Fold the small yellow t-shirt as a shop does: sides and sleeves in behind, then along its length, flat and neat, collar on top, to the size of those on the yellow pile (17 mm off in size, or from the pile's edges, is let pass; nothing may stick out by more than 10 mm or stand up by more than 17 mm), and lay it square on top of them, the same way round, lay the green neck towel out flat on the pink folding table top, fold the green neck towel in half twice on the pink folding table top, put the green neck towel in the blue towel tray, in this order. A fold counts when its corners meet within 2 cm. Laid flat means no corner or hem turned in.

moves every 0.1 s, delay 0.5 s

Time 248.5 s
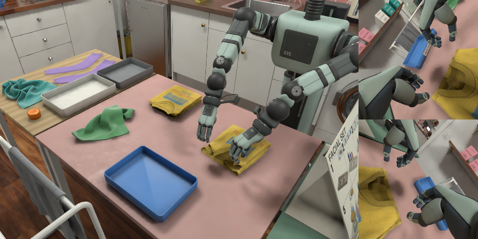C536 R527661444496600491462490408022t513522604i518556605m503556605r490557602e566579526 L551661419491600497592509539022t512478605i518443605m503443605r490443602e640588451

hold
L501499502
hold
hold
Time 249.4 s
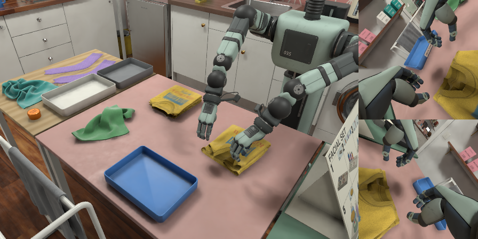C536 R527661444496600492462491408022t513522604i518556605m503556605r490557602e566578526 L551661419492600497592509538022t512478605i518443605m503443605r490443602e640588451

R517504514t500499500i500501500m500501500r500501500 L515504518501501498500t500501500i500499500m500499500r500499500
R517505514502500499500t500496500i500504500m500504500r500504500 L515504518500501497500t500504500i500496500m500496500r500496500
R518505515502500499500t500499500i500501500m500501500r500501500e503494502 L515504519500501497500t501501500i500499500m500499500r500499500
R518504514502499499500t500495500i500504500m500504500r500504500e501494503 L514504517501501498500t501504500i500496500m500496500r500496500
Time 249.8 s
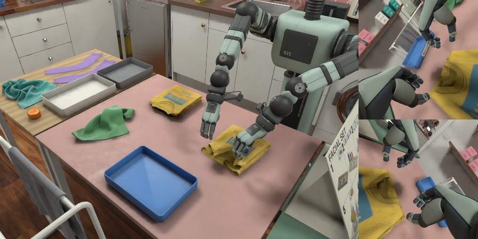C536 R532662448497600493462492408026t513520604i518558605m503559605r490559602e568576527 L555662423493600497592507538025t512480605i518442605m503442605r489441602e643586450

R516504513502499499500t500499500i500501500m500501500r500501500e502495502 L513503516501501498500t500501500i500499500m500499500r500499500
R513503511502500499500t500496500i500504500m500504500r500504500e499497502 L511503514501501498500t500504500i500496500m500496500r500496500
R511503510t500496500i500504500m500504500r500504500e495499504 L509502512t500505500i500496500m500496500r500496500
R506501506501500500500r500504500e495500503 L505501507500501499500
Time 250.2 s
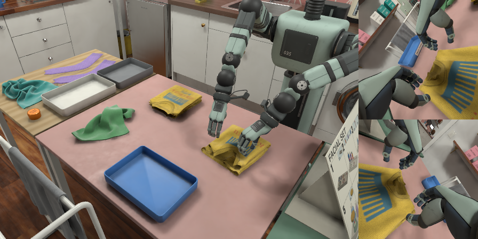C536 R540665455499600496462496408032t512517604i518562606m503562605r490562602e571570528 L562665432497600499593503536031t512482604i518438605m503438605r489438602e647582449

L502500503
L501499501500500500500
hold
R501499501
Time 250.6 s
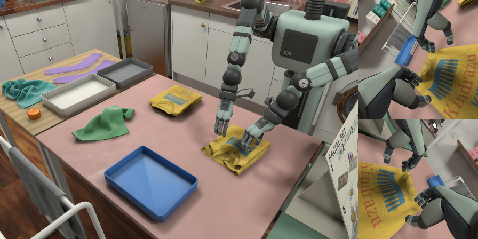C536 R546666459500600499463499407038t512514604i518565606m503565605r490565602e572568529 L567666437499600500594501535036t513485604i518436605m503436606r489435602e650580448

L500499502
hold
L499499502
hold
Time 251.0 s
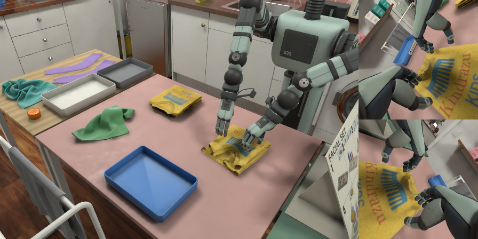C536 R546667460500600500463500407043t512511604i518567606m503568605r489568602e571567530 L568667438500600500594500535043t513489604i518433605m503433606r489433602e650580448

hold
hold
R504501505 L503501505
R507503508 L506503509500499500500
R508505510500501500500 L507505511
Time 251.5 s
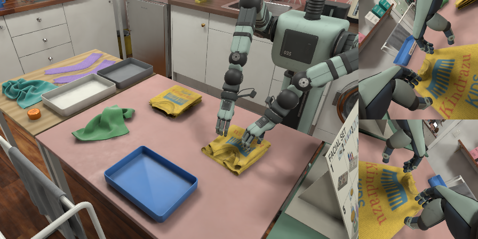C536 R547667460500600500463500407043t512511604i518567606m503568605r489568602e571567530 L567666438500600500594500535043t513489604i518433605m503433606r489433602e650580448

R508507510 L507507512500499500500
R507509508 L506509509
R505511506 L504510506
R503511504 L503511504
R501512502 L502512503e497512497
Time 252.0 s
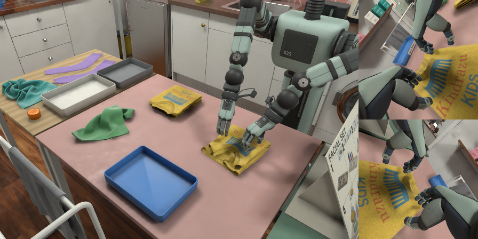C536 R548668462500600500462500407043t512511604i518567606m503568605r489568602e572566530 L569668441500600500594500535043t513489604i518433605m503433606r489433602e651580448

R501512502 L501512502
R501510501 L500510500
R500505501 L500505501
R500501502500501500500
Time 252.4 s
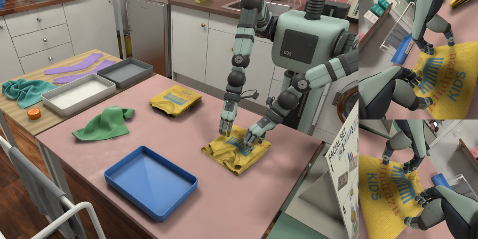C536 R551672464500600500462500408043t512511604i518567606m503568605r489568602e571568529 L571672444500600500593500536043t513489604i518433605m503433606r489433602e650582448

hold
hold
hold
hold
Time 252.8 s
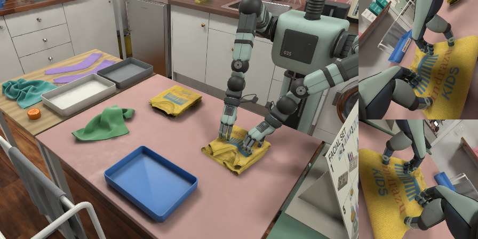C536 R551677465500600500462500408043t512511604i518567606m503568605r489568602e571571528 L571677444500600500593500536043t513489604i518433605m503433606r489433602e649585447

R499500501 L501500500
R499500500
hold
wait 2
R500500501 L500500501
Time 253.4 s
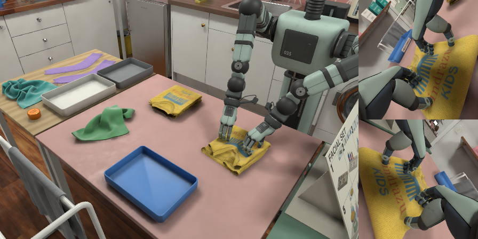C536 R551677465500600500461500408043t512512604i518567606m503568605r489568602e571571528 L571677444500600500593500536043t513489604i518433605m503433606r489433602e649585447

R500501501 L500501501
R500502501 L500502501
R500503501 L500503501
R501503501 L500503501
R501503501t500499500
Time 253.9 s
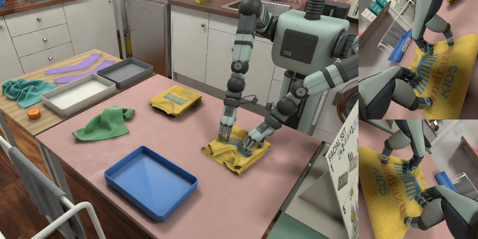C536 R551677465500600500461500408043t512511604i518567606m503568605r489568602e571571528 L571677444500600500593500536043t513489604i518433605m503433606r489433602e650585447

Ri499501499 L501501501
R500502502 Lm501499500
Li500499500
Ri500501500 L500500500
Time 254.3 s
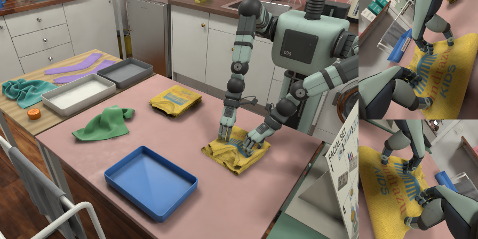C536 R551678464500600500461500408043t512511604i518567605m503567605r489568602e570572527 L571678444500600500593500536043t513489604i518433605m503433605r489433602e649586447

Rt500499500m501501500
R500501503i500501501 L500500503i499500500
R501501507 L501500507
R501501511500499500500m500501500 L501500510500499500500
R501501513 L501500513t500501500
R501501515 L502500515m499500500
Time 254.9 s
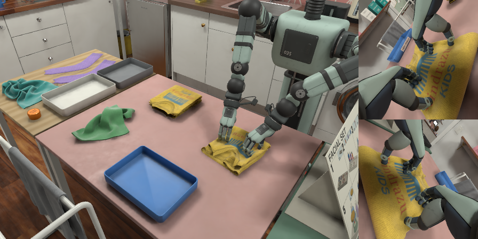C536 R551678464500600500461500408044t513511604i517568605m503567605r490568602e570573527 L571679444500600500593500536044t513489604i518432605m504432605r489433602e649586447

R502501516i500499500 L502500515500499500500
R502502516500499499500 L502500516
R502502517m500499500 L502500516i501500499m500500499
R502501518501499500500i500498500 L502500517499499500500
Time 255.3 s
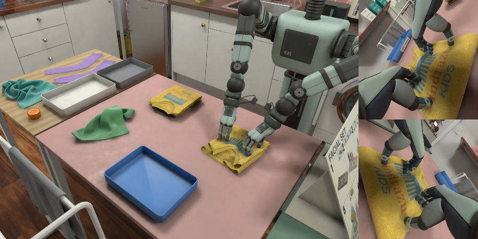C536 R551678468500600499462499408045t513511604i517569605m504569605r490568602e570571528 L571679447500600500593500537044t512489604i517432605m504432605r489432602e648586447

R502501518 L502499517i501500500
R501501517501499500500 L502499516500499500500
R501501516t500498500 L502500515m500500501
R502501516500499499500t500498501 L502500515
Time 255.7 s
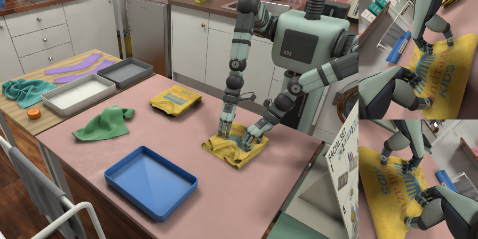C536 R551678473500600499463499407045t513511604i517569605m504569605r490568602e569569530 L572679453500600500593500538044t512489604i517432605m503432605r489432602e647585448

R502501515 L502500514500499500500
R502501513500499500500 L502500513t501501500
R501501512 L501499511
R501502509m499499501 L501500508
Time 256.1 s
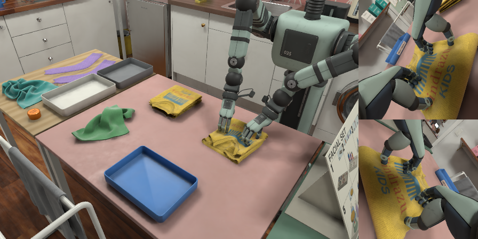C536 R552678480500600500464499407044t513511604i518568605m504568605r490568602e567567533 L573679461500600500592500539044t512489604i518432605m503432605r489432602e644584450

R501502505 Lm501500500
hold
R501501502t500498499
Ri501499500
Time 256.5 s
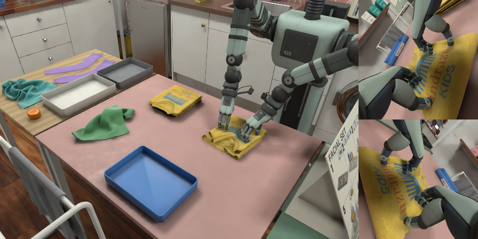C536 R552678486500600499465499406044t513511605i518568605m504568605r490568602e566565535 L573679466500600500592500540044t513489604i518432605m503432605r489432602e642583452

R501502504t500499499 L501500503
R501502508501499500500m501500500 L502499507500499500500m499500500
R501501511i500499500m501501499 L502499510e497503501
R501501513 L502500511
R501501514500499499500t499499500 L503500512500499500500
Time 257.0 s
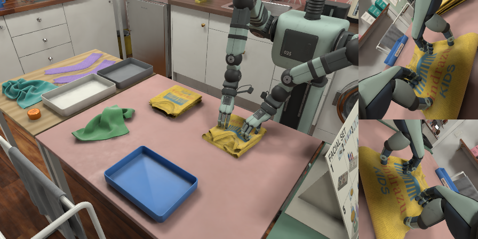C536 R552678486500600499465499406044t513511605i518567605m503567606r490568602e566565535 L574679467500600500592500540044t513489604i518432605m504432605r489432602e641583452

R501501515 L503500513t500500501
R500501516501499500500 L502500514i499500500
R501501517i499499500 L503500515500499500500
R501501518500499500500t499499501 L504500515m501500500
